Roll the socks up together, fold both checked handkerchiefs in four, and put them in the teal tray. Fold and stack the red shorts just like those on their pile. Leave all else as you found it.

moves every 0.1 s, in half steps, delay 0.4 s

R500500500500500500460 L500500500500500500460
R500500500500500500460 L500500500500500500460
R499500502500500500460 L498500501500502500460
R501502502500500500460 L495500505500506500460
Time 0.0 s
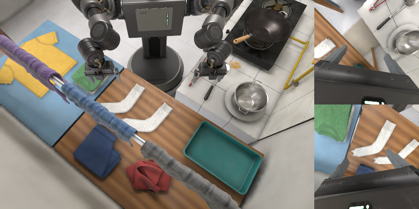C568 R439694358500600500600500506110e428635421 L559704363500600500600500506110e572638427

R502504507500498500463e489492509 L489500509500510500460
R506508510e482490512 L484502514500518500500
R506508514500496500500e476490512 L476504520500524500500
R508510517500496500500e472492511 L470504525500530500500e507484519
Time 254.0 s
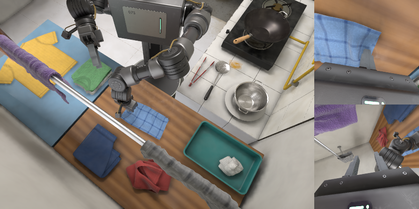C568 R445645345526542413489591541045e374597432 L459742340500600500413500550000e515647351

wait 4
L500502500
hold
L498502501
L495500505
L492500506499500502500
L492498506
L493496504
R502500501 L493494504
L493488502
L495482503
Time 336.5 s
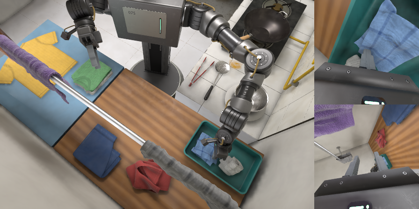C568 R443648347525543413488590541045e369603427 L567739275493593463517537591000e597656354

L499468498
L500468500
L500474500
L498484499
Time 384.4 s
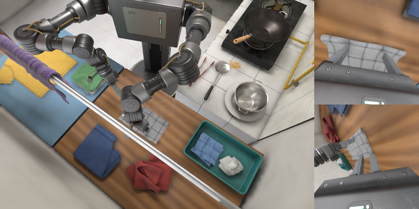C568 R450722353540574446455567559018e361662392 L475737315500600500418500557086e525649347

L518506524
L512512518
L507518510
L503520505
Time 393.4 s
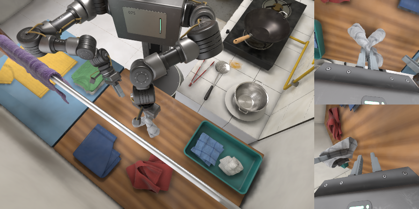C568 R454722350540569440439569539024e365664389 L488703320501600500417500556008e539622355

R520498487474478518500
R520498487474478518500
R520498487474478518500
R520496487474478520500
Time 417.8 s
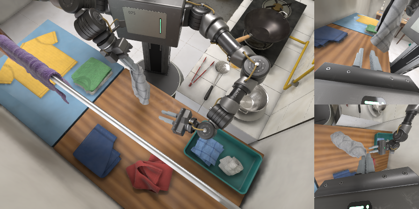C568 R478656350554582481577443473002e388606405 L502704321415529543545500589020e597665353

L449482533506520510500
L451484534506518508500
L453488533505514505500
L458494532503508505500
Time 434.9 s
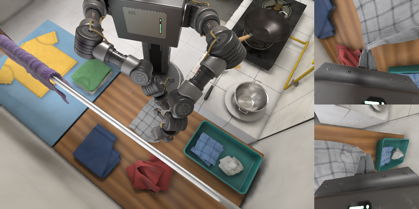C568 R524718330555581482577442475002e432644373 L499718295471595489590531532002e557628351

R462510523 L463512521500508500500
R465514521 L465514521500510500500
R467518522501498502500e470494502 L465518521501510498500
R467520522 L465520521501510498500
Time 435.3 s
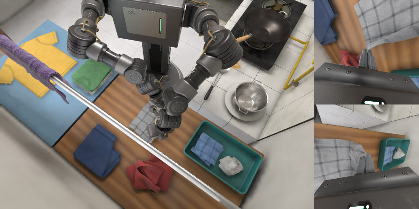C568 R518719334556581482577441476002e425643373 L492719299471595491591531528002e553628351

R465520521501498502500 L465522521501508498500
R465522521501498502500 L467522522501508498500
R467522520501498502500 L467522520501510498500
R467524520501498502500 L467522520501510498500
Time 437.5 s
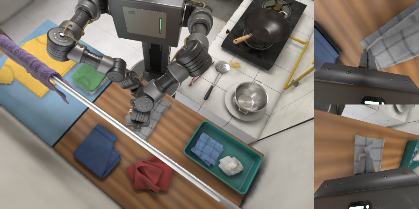C568 R494736349552584485581446477002e405648373 L468736314476597498597524508002e531637349

R517484490 L515486492499496502500
R525478484501500498500 L522478488499494502500
R533474480 L528472483499492502500
R538470477 L533470480499490502500
R540468476499502498500 L533470480499490502500
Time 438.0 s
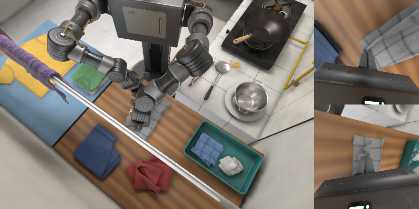C568 R495735348552584485581446477002e406647373 L470735313475597497596525509002e533637349

R541468474 L535468479499490502500
R540470476 L535468479499490502500
R540472476499500498500 L536472477499490504500
R540476476499502496500 L538474475499490504500
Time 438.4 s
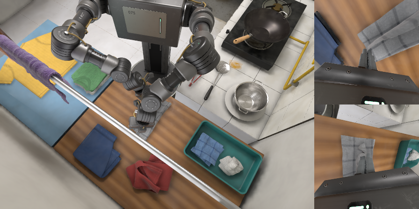C568 R502730344553584485581445477002e412645373 L475730309474596496595526515002e539633349

R543478475 L541478474499490504500
R543480475499502496500 L543478475499490502500
R541482474 L541480474499490502500
R538486475 L538482475499490502500
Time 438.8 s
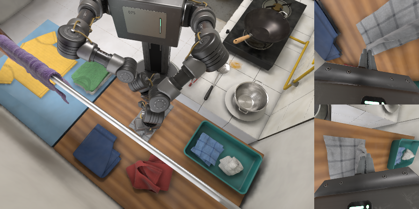C568 R510724339554583484579444476002e418644373 L483724305472596493593528521002e546630350

R530490482499500498500 L528488481499492502500
R515498492 L513498491
R495508503 L495508503500500500500
R478516512499500502500 L475518514501506498500
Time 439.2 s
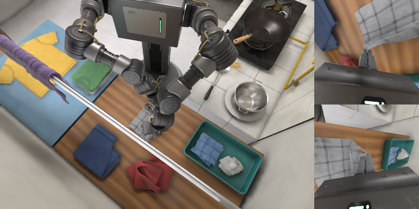C568 R518721334555582484578443476002e426644372 L491720300472595491591530527002e552629350

R470522518 L463524521499510498500
R467524522501498502500 L460528524499510498500
R464526523501498502500 L459528526501510498500
R464526523501498502500 L460530524501510498500
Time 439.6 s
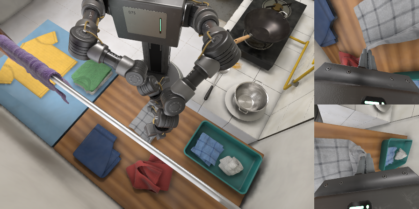C568 R518722334555582483578442476002e426645372 L491721299472595491591530528002e552630350

R462530523501498502500 L460530524501510496500
R462530523501498502500 L462530525501510496500
R462530525 L462530525501510496500
R462530525501498502500 L464532525501510496500
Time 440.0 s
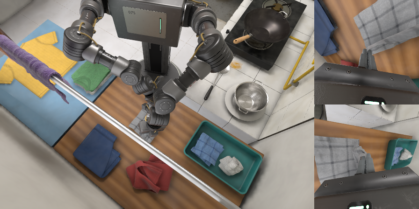C568 R512727338554583484579444477002e420646372 L483727304473596493594528521002e545632349

R464530523 L467528522499510496500
R470526518 L470526518499508496500
R477520514 L479520515501506496500
R487512509 L487512509
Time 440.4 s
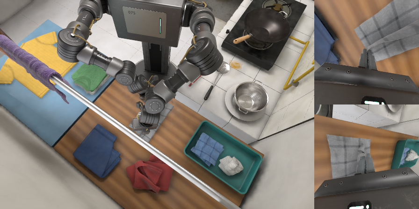C568 R504733342553583485580445477002e413648372 L476733309475597496596525515002e538635348

L495504503500502500500
R499500502
hold
hold
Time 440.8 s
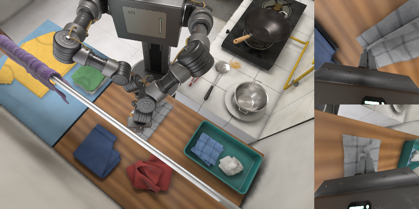C568 R499737345553584486581445477002e409650372 L471737312478597497597523511002e532638348

R500500500
R500500500500498500518
hold
hold
hold
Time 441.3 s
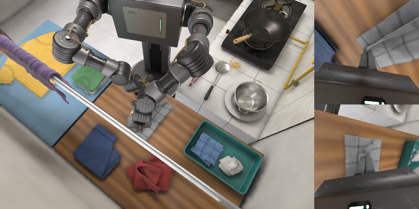C568 R499737346553584486581445477002e409650372 L471737312477597497597523510002e532638348

hold
hold
hold
hold
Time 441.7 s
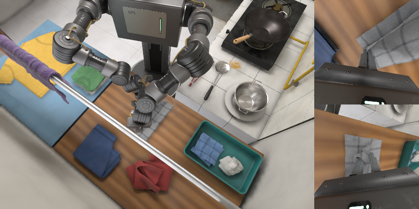C568 R499737346553584486581445478020e409650372 L471737312477597497597523511002e532638348

hold
R499500502
R499500504500502500500
R497498510
R497498518498504499500e497490503
R495498526498504499500
R494498529498506499500
R491498531500506500500
R493498533501506498500
R493500533499506498500
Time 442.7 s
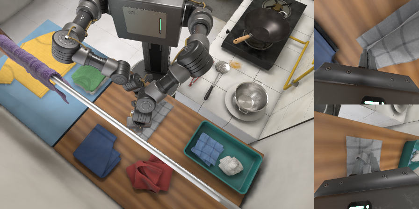C568 R499737347553584485580445477020e409650372 L471737312477597497597523511002e532638348

R491500533499506498500
R491500533500506500500
R491498531500506500500
R491498531500506500500
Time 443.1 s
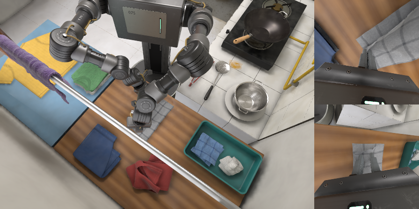C568 R497737353553583483579445474020e407648373 L471737312477597497597523511002e532638348

R489498530499506498500
R487496530501506498500
R485494529501506498500
R485488525
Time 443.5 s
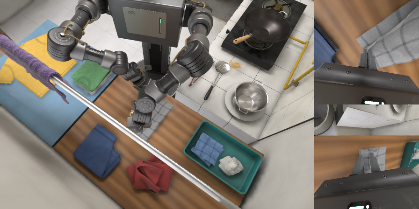C568 R496737360552583480577444471020e405647373 L471737312477597497597523511002e532638348

R483486522500504500500
R483482522500504500500
R481484522500506500500
R484484518
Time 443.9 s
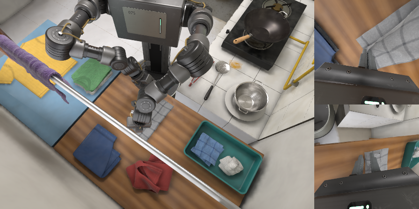C568 R493736366553582477575443467020e403646374 L471737312477597497597523511002e532638348

R487488515
R491492510500502500500e502480507
R494496507e505484505
Re503490503
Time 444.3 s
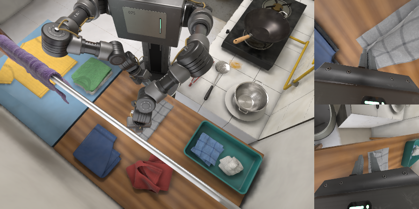C568 R490733370552582476574443466020e401643376 L471737312477597497597523511002e532638348

hold
hold
L499500502501500498500
hold
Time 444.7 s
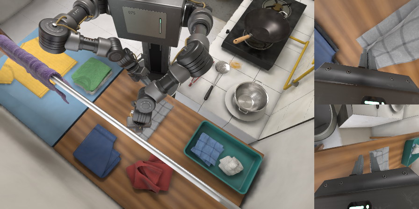C568 R488731372552582475574442464020e401639377 L471737312477597497597523511002e532638348

L495502503502496494500
L493504504503494490500
L488506505502490486500
L488508505502490486500
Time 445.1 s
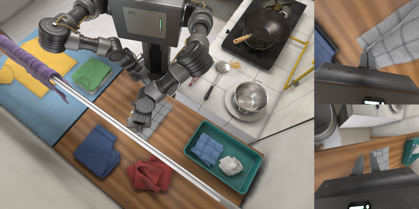C568 R488731372552582475574443464020e401639377 L471737312478597497597522511002e532638349

L488506505502490486500
L490506506503492488500
L493504504502494492500
hold
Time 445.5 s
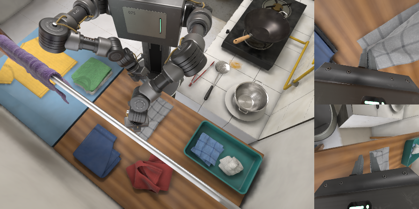C568 R488731372552582475574443464020e401639377 L469738313486599498598515516002e525639350

hold
hold
L500500500501500498514
hold
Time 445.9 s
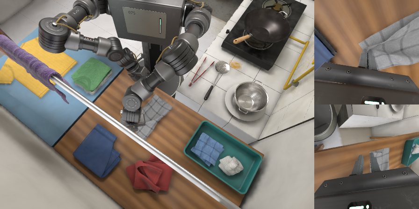C568 R488731372552582475574443464020e401639377 L467739314491600498597509521002e519640352

hold
hold
hold
hold
L500498500
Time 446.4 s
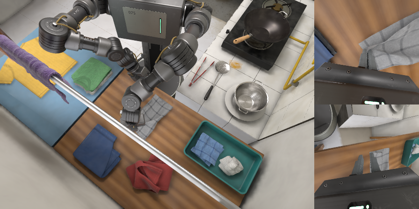C568 R488731372552582475574443464020e401639377 L467739314492600499597508521011e519640352

hold
L500496500
L499496502
L497496503498498499500
L490496507
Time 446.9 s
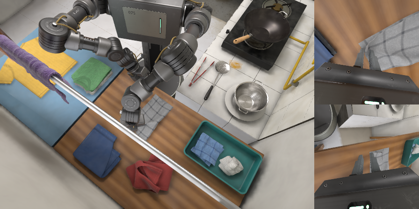C568 R488731372552582475574443464020e401639377 L467739314492600499597508521016e519640352

L480496511
L473496515
L470494517
L470494518
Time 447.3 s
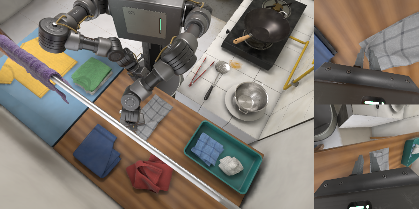C568 R488731372552582475574443464020e401639377 L467738314492600498597508522016e519640352

L472490517499500502500
L477484514501500504500
L485474510500498506500
L492468506500498506500
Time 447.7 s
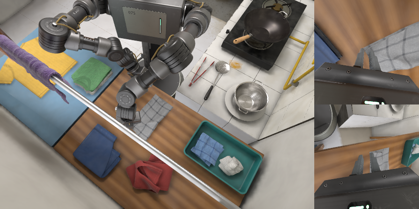C568 R488731372552582475574443464020e401639377 L461737317492600498597508522016e514639354

L497462503500498506500
L499462504500498508500
L498466506500496508500
L499470504
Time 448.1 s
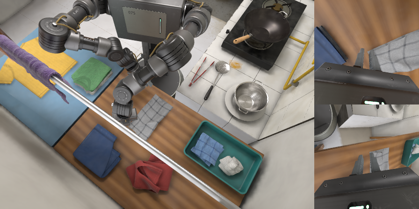C568 R488731372552582475574443464020e401639377 L458734319490599498597511522016e514638355

L497478503499498504500
L498486499
L500494500
hold
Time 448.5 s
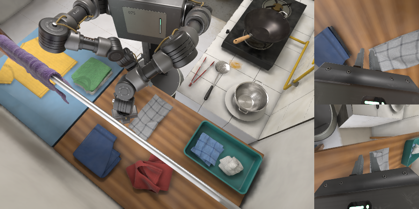C568 R488731372552582475574443464020e401639377 L458726320485599497596516524016e519632355

hold
hold
R500498500500502500540 L502500499502500501534
R500498500502502501540 L504498499
R501498498504506499540 L514496496505496504500
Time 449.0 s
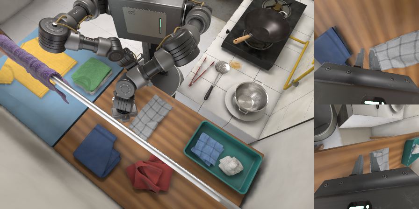C568 R488731372552582475574443464020e401639377 L457725320484599497595517525016e520631355

R499496496507512498540 L523492494509494507500
R497492495509522496540 L536488491514490508500
R496490493511528497535 L547484488518486511500
R496490493514530496500 L556480487521484512500
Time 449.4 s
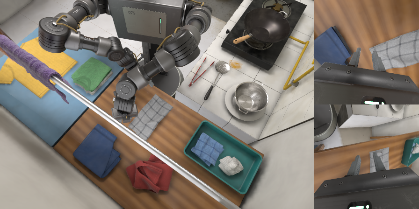C568 R488731372551582475573443462051e401639377 L458724320483598498595517526048e521631355

R494490492516532496500 L561480484523484515500
R494490492516534494500 L561478482523482515500
R494488490516536494500 L561480484525482515500
R495488488516536494500 L560480486525484515500
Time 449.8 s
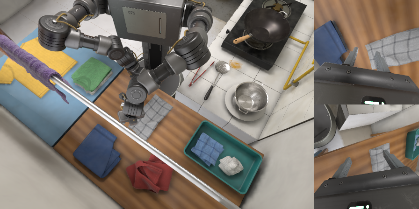C568 R487729371549583473565444449100e402637378 L465722318477597506592520534050e529631352

R493490488516536494500 L560482486523484515500
R494492484516536494500 L558486487523484513500
R495494480518534495500 L553492490523484513500
R497496474518534495500 L550498493521484512500
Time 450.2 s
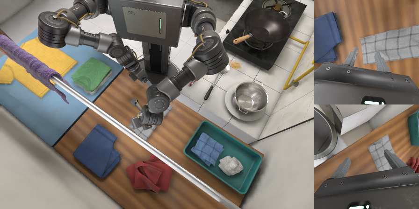C568 R486727369545584471547450427100e404633379 L479717314465592519584522550050e549634348

R496498470516534494500 L547502497521484512500
R497500468516536494500e508494500 L546504499521484512500
R497500468516536494500 L546504499521484514500
R497500466516536494500 L547504497521484514500
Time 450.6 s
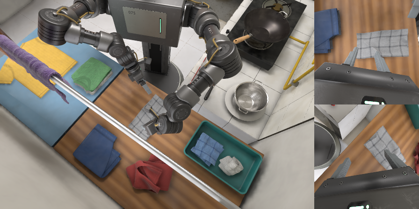C568 R485726366542586471528457414100e404631380 L488715312455585527577521560050e558638347

R497500466516534494500 L547506497521484512500
R497500466516534494500 L542504497521486512500
R497502466516536494500 L542504499520486512500
R497504466516536494500 L539506501519486514500
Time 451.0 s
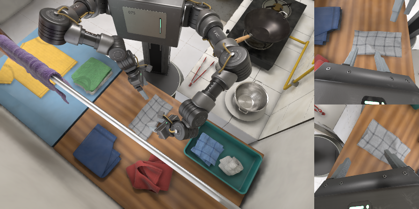C568 R484726358538588471502467405100e406631379 L499716312443575534567518572050e573645347

R498508462516536496500 L538508505520486512500
R499514458516534496500 L533510507520486512500
R502518455516534494500 L528512510518486511500
R501520452516534494500 L526514511516488511500
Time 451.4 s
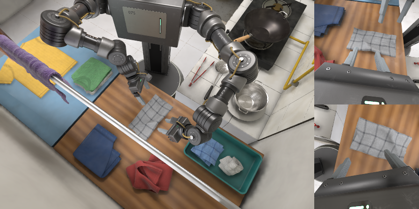C568 R484726352535589472478479405100e406633378 L507717311434565537558512581050e582652348

R503522453516534494500 L521512512516488511500
R504524457514530496500 L520510512514490508500
R504524464512526495500 L516510511512492508500
R504524472507518498500 L510506509509494507500
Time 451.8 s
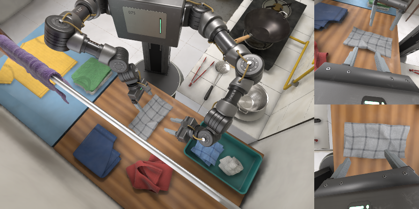C568 R484729343531591474455491411100e409638376 L513719313426555538549506587050e591659350

R504526480504512499500 L504506507505496504500
R506524487502506499500 L499502504
R507522491e512514495 L497504503502500501500
R504518495
